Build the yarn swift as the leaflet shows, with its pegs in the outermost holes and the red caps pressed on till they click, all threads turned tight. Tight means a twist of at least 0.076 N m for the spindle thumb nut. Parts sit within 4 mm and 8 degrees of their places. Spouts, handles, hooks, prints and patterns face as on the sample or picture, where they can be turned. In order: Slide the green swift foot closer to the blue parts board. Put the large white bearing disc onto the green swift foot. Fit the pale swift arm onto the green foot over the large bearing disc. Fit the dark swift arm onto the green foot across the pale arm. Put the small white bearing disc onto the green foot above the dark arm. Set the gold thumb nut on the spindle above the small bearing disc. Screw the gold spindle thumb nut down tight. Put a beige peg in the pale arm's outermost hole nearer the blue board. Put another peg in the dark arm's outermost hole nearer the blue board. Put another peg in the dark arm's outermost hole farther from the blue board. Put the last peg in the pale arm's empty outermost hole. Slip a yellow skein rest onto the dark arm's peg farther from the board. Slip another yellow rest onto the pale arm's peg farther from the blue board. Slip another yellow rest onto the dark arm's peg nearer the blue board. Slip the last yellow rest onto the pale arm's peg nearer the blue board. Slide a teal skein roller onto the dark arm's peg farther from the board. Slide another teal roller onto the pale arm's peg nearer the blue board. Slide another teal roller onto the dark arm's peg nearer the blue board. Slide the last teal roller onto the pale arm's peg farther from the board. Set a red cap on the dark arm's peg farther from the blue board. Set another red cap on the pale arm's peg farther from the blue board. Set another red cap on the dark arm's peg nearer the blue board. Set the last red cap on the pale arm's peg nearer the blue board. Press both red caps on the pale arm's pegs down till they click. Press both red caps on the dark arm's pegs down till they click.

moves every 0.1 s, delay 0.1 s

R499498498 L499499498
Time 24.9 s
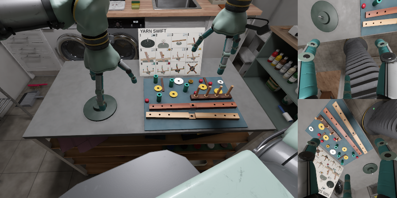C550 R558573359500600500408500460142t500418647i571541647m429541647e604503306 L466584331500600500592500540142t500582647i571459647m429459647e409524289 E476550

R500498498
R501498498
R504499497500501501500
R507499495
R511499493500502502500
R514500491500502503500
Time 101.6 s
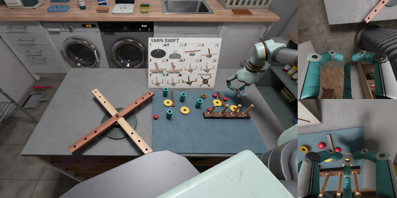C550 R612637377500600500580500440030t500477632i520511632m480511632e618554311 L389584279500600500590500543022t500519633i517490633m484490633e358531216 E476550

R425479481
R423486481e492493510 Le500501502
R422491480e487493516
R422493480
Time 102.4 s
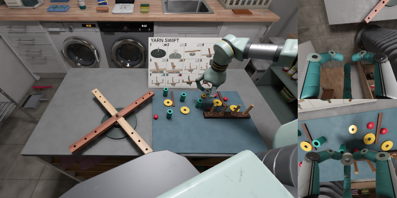C550 R566629366500600500580500440030t500477632i520511632m480511632e614550316 L389583279500600500590500543022t500519633i517490633m484490633e358531216 E476550

R422495480
R422495480e454495537
R421495480500499500500
R421495480
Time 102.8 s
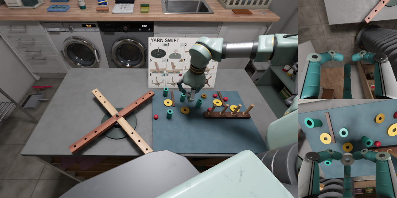C550 R540628360500600500580500440030t500477632i520511632m480511632e600548329 L389584279500600500590500543022t500519633i517490633m484490633e358531216 E476550

R422495480
R422495480
R422495480
R422495480
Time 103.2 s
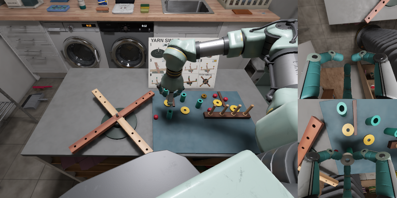C550 R516627354501600500580500440030t500477632i520511632m480511632e582548339 L390584279500600500590500543022t500519633i517490633m484490633e358531215 E476550

R422495479
R423495480
R423495480i496497498m503497499
R423495480
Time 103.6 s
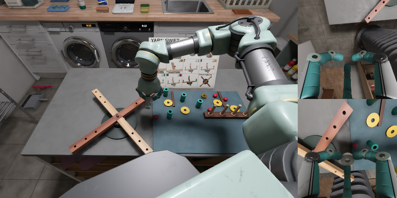C550 R496626349501600500580500440030t500477632i520511632m480511632e566549344 L390584278500600500590500543022t500519633i517490633m484490633e358531215 E476550

R423495480
R427497481500499501500
R435499483
R450504486
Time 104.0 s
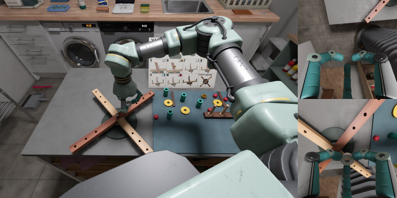C550 R473625344501600500581500441030t500477632i520511632m479510632e544549346 L390584278500600500590500543022t500519633i517490633m484490633e359531215 E476550

R466507490
R481508494
hold
hold
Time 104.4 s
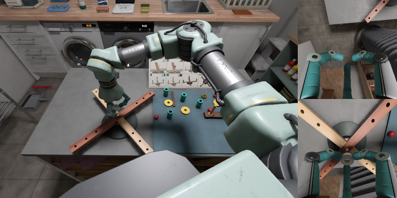C550 R462627341500600500581500441030t500477632i519511632m479510632e531552344 L390584278500600500590500543022t500519633i517490633m484490633e359531215 E476550

hold
hold
hold
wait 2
R503500500i497497498m505499498
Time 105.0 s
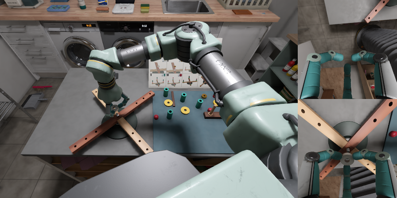C550 R461628341500600500581500441030t500477632i519511632m479510632e530552344 L390584278500600500590500543022t500519633i517490633m484490633e359531215 E476550

R504500500
hold
hold
hold
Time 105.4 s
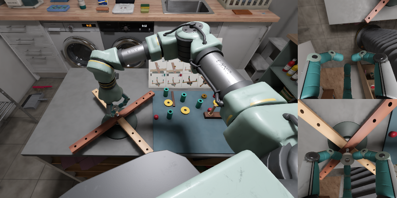C550 R462628341500600500581500441029t500477632i520510632m480511632e530552344 L390584278500600500590500543022t500519633i517490633m484490633e359531215 E476550

Rt500501500i498499499m502498499
hold
hold
R501504499
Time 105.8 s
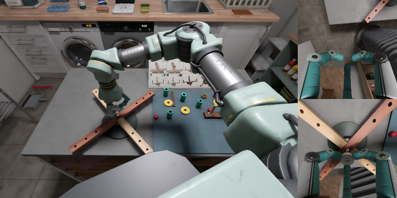C550 R462628341500600500581500441030t500477633i520511632m480511632e531552344 L390584278500600500590500543022t500519633i517490633m484490633e359531215 E476550

R501512499
R501523498
R501531498
R501531498t500502499
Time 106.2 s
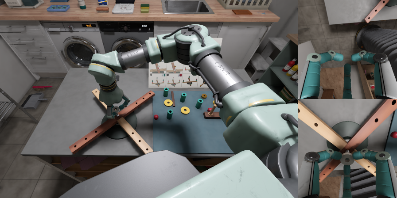C550 R462632341500600500581500441030t500477633i520511632m480510632e530554344 L390584278500600500590500543022t500519633i517490633m484490633e359531215 E476550

R502526498i497498499
R502520499
R502515499
R501510499m503499498
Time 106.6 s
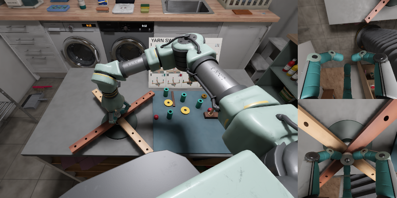C550 R462641341500600500581500441030t500477633i520510632m480510633e529560344 L390584278500600500590500543022t500519633i517490633m484490633e359531215 E476550

Ri497498498
hold
hold
hold
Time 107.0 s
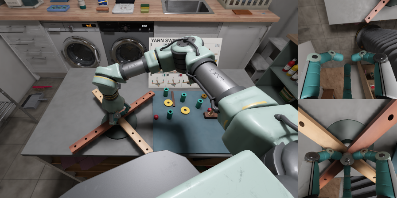C550 R462643341500600500581500441030t500477632i520510632m480511632e529562343 L390584278500600500590500543022t500519633i517490633m484490633e359531215 E476550

Ri498499499m502499499
Rt500501500i499500500m501500500
Rt500499500i501501500m499501500
Rt500497500i502501500m498501500
Rt500496500i503501500m497502500
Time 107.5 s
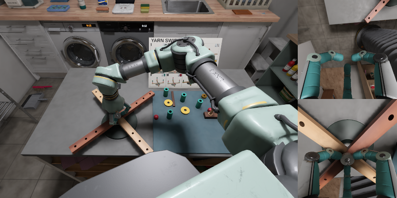C550 R461643341500600500581500441033t500476632i521512632m479512632e529562343 L390584278500600500590500543022t500519633i517490633m484490633e359531215 E476550

Rt500496500i503501500
Rm498501500
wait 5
R502496499
R502491499
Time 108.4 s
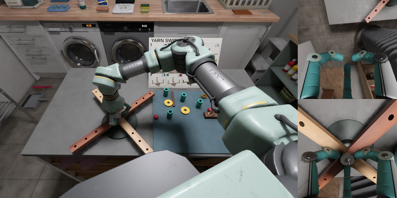C550 R462643341500600500581500441039t500472632i524512632m476513632e529562343 L390584278500600500590500543022t500519633i517490633m484490633e359531215 E476550

R502480500
R503464500i500501500m499501500
R511455503500499500500
R529457509500497500500
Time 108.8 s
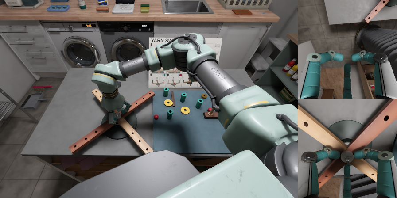C550 R462639341500600500581500441039t500472632i524513632m476513632e530559344 L390584278500600500590500543022t500519633i517490633m484490633e359531215 E476550

R549469516500494500500i501501500
R564484521500492500500
R572496523500491500500
R575503524500491500500
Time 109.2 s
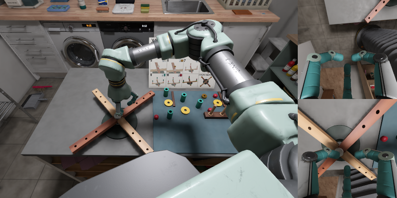C550 R475628346500600500584501446041t500472632i525514632m475514632e546551346 L390584278500600500590500543022t500519633i517490633m484490633e359531216 E476550

R575506524500491500500
R575507525500491500500
R575507525500491500500
R575507525500491500500e558497485
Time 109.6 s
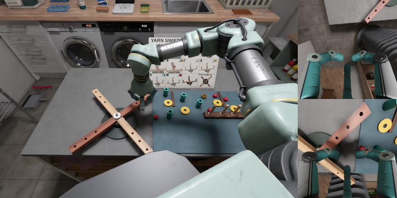C550 R494629352499600500588501453041t500472632i525514632m475514632e562550344 L390584278500600500590500543022t500519633i517490633m484490633e358531215 E476550

R575507525500491500500
R575507525500490499500
R575507524500490499500
R575507524500491499500
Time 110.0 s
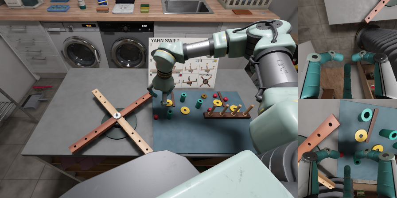C550 R516632360499600500592501462041t500472632i525514632m475514632e580549339 L390584278500600500590500543022t500519633i517490633m484490633e358531215 E476550

R574507524500491500500
R574507524500491500500
R574507525500491500500
R575507525500490500500
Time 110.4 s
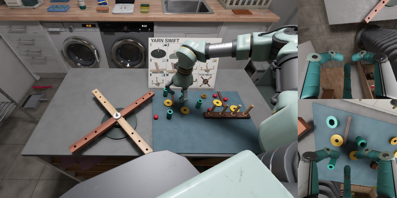C550 R538634368500600500596500471041t500472632i525514632m475514632e594550332 L390584278500600500590500543022t500519633i517490633m484490633e358531215 E476550

R574508525500490500500
R573509524500490500500
R568512522501491500500
R558519518501493499500
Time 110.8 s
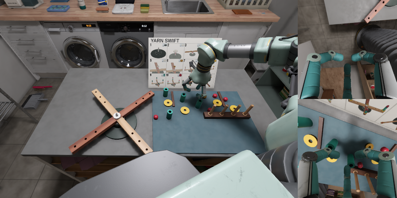C550 R563638376499600499598501482041t500472632i525514632m475514632e605552325 L389584279500600500590500543022t500519633i517490633m484490633e358531215 E476550

R543523513501495499500
R526523507
R512518504
R504511501
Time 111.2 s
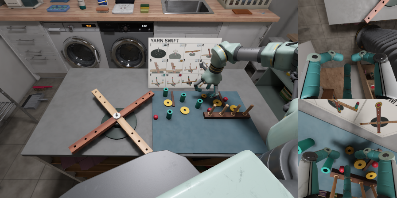C550 R576644381500600500599500487041t500472632i525514632m475514632e605555324 L389584279500600500590500543022t500519633i517490633m484490633e358531215 E476550

hold
hold
hold
hold
